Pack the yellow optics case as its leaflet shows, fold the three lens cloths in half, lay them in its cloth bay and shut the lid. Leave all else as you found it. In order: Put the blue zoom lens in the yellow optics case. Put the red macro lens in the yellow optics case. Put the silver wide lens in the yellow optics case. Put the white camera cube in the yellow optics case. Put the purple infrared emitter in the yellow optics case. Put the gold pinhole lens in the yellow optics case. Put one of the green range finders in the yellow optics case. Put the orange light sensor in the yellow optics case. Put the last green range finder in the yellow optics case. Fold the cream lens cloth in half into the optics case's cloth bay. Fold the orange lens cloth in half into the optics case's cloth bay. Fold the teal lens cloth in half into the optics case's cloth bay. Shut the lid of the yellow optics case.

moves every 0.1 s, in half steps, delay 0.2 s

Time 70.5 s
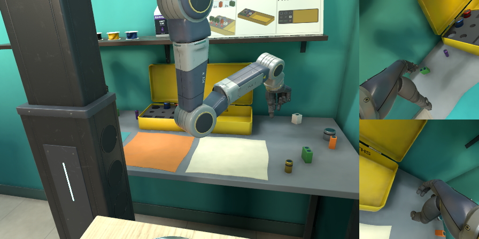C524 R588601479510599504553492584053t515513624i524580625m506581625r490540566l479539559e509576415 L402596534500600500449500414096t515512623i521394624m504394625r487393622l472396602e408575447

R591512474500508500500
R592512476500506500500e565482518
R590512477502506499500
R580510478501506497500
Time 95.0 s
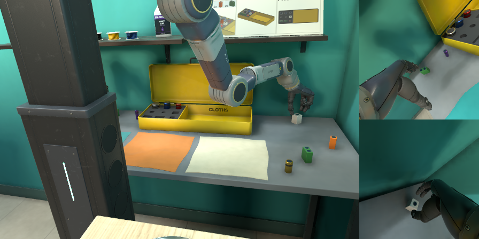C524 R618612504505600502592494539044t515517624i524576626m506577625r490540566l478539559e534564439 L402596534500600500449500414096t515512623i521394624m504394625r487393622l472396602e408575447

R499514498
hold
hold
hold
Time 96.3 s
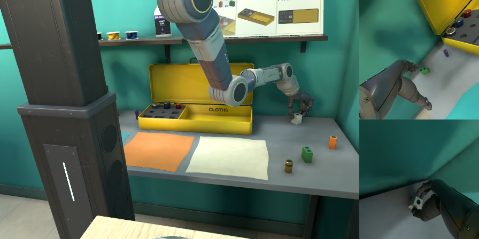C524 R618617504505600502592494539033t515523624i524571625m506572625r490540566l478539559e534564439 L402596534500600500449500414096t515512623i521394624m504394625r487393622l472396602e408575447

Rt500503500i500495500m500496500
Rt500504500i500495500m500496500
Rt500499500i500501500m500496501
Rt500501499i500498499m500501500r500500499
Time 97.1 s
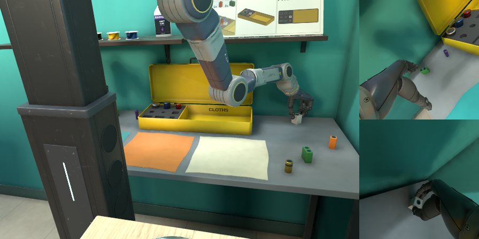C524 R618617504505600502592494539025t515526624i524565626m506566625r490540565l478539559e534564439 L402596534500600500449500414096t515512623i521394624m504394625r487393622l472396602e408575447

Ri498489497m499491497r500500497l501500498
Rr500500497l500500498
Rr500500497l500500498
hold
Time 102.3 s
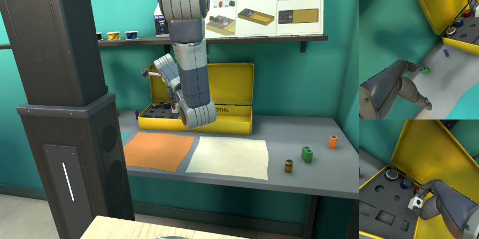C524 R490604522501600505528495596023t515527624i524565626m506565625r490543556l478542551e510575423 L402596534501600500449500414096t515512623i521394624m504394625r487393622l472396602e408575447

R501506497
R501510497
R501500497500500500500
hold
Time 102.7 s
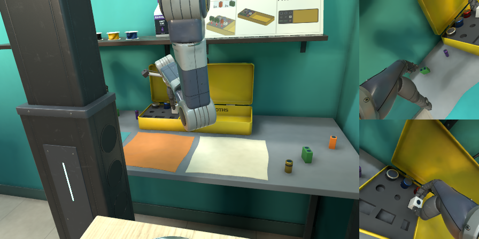C524 R490604522500600506527494596023t515527624i524564626m506565625r490543556l478542551e510575422 L402596534501600500449500414096t515512623i521394624m504394625r487393622l472396602e408575447

hold
R500498500
hold
hold
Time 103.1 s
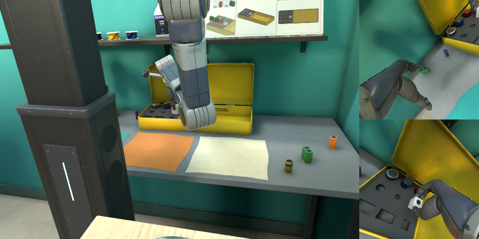C524 R490605522500600506527495596023t515527624i524564626m506565625r490543556l478542551e509575421 L402597535500600500449500414096t515512623i521394624m504394625r487393622l472396602e408575447

hold
R501498497
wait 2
R500498496
hold
R501500497
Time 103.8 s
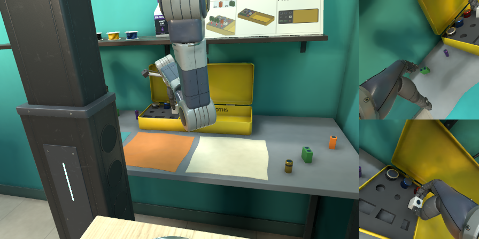C524 R490604521500600506527495596023t515527624i524564626m506565625r490543556l478542551e509575422 L402596534501600500449500414096t515512623i521394624m504394625r487393622l472396602e408575447

R500502500
R500506500498500501500
R501506497
R501506497t503520494i498488496m500493498
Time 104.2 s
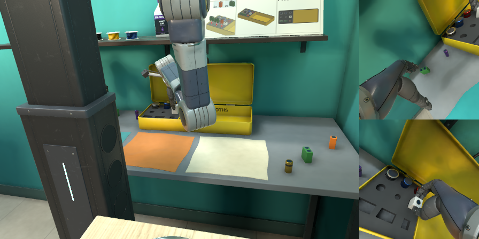C524 R490605521500600506527495596023t515527624i524564626m506565625r490543556l478542551e509575421 L402596534501600500449500414096t515512623i521394624m504394625r487393622l472396602e408575447

R501508497
R501508497
R501508497
R501508497
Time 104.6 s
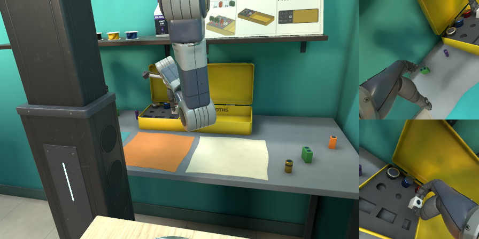C524 R490606521499600505527495596023t515527624i523564626m506565625r490543556l478542551e509575421 L402596534501600500449500414096t515512623i521394624m504394625r487393622l472396602e408575447

R499508498
R500506500
R501504497
R501504497
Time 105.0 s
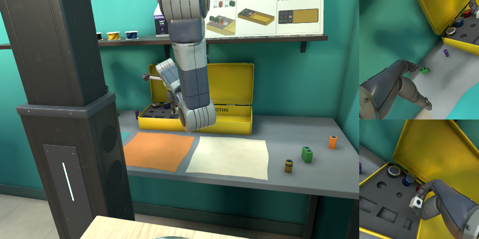C524 R490608521499600505527495596023t515527624i523564626m506565625r490543556l478542551e509575421 L402596534501600500449500414096t515512623i521394624m504394625r487393622l472396602e408575447

hold
R501498497
hold
hold
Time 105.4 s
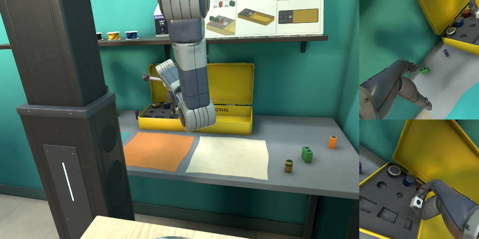C524 R490609521500600505527495596023t515527624i523564626m506565625r490543556l478542551e509575420 L402596534501600500449500414096t515512623i521394624m504394625r487393622l472396602e408575447

hold
hold
hold
Rt502516496i499490497m500494498
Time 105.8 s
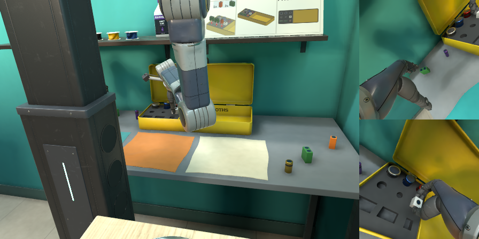C524 R490609521500600505527495596023t515527624i523564626m506565625r490543556l478542551e509575420 L402596534501600500449500414096t515512623i521394624m504394625r487393622l472396602e408575447

Rt501506499i500496499m500498499
Rt500499500i500501500m500501500
Rt500498500i500502500m500502500
Rt500497500i499503500m500503500
Rt500497500i500504500m500504500
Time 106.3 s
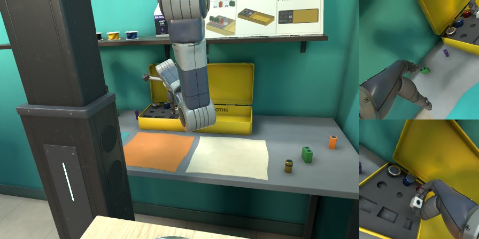C524 R490609521500600505527495596026t515525624i524566626m506566625r490543556l478542551e509575420 L402596534501600500449500414096t515512623i521394624m504394625r487393622l472396602e408575447

Rt500497500i500505500m500504500r500499502l500499501
Rt500499500m500503500r500498506l501498505
Rr500499504l500499504
Rr500497504l500499503
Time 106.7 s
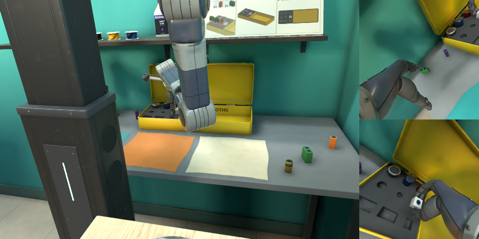C524 R490609521499600505527496596034t515522624i524571626m506571625r490542557l478541552e509575420 L402596534501600500449500414096t515512623i521394624m504394625r487393622l472396602e408575447

Rr500498504l500500502
hold
Rl501500502
Rr500500502
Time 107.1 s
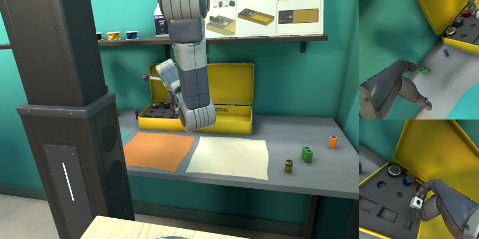C524 R490609521499600505527495596035t515522624i524572626m506572625r490539563l478540556e509575420 L402596534501600500449500414096t515512623i521394624m504394625r487393622l472396602e408575447

Rl500500502
Rr500501501l500500502
Rr500501501 Lr500501500
Li501500500m501500500r500518501l500505503
Li502500500r501548490l503533506
Li502500500m502500500r502562461l507560489
Lr502542450l507556459
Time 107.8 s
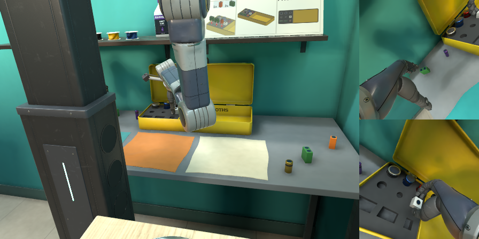C524 R490609521499600505527495596035t515522624i524572626m506572625r490540566l478539559e509575420 L402596534501600500449500414096t515512623i521394624m504394625r487399622l472397603e408575447

Lr501515459l502527455
Ll501504474
hold
Lt500499500m500501500l501500498
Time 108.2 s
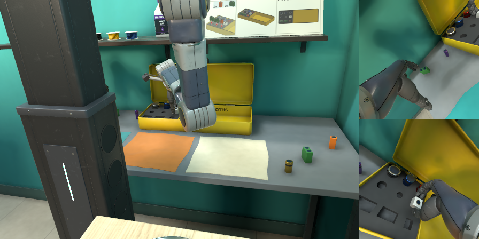C524 R490609521499600505527495596035t515522624i524572626m506572625r490540566l478539559e509575420 L402596534501600500449500414096t515512623i523394624m506394625r490460573l479463570e408575447

R501490497 L503500498l501500498
R501478497 L506500499t500498501i500502501m500502500l500499497
R505466493 L511500499500498500500m500502500
R511460482t500499500i500501500m500501500 L518500499502496499500t500496501i500505501m500503500
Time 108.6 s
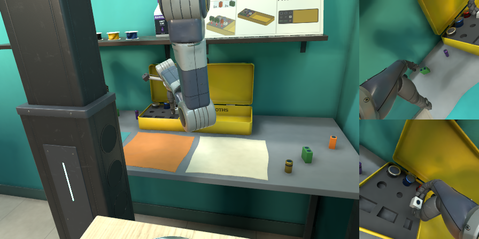C524 R490608521500600505527496596035t515522624i524572626m506572625r490540566l478539559e509575421 L402596534501600500449500414096t515511623i523394624m506394625r490460567l479462562e408575447

R525468459501504497500 L523502501502496499500t500494502i500502501m500501501r501500499l500500499
R542482435501506497500t500498500i500501500m500501500 L525502500500496500500t500488502i500504501m500504500r500500498l501500498
R550490426499508498500i500501500m500501500 L527502499502494499500t500497500i501503500m501500500r500500499l501500500
R554494424499510498500t500499500 L527502499503494501500t500491501i500505501m500505500r500500499l500500499
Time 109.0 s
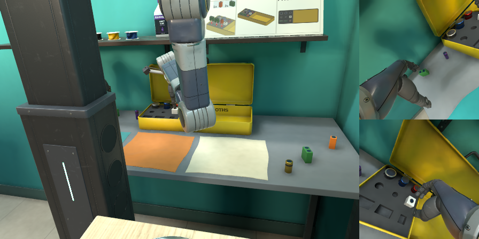C524 R493601517500600505528495596036t515521624i524572626m506572625r490540566l478539559e509576417 L406597535501600500451501413094t515507624i523399626m506397626r490460566l478461560e407576445

R557498427499510498500 L528504500503496501500t500503499i500500499m500502500r500500501l500500501
R562500431499512498500 L526504501502496499500t500499499i500502499m500504500
R563500433500514500500 L526504501500494500500m500504500
R563500433500514500500 L528502500500494500500t500498500i500504500m500504500
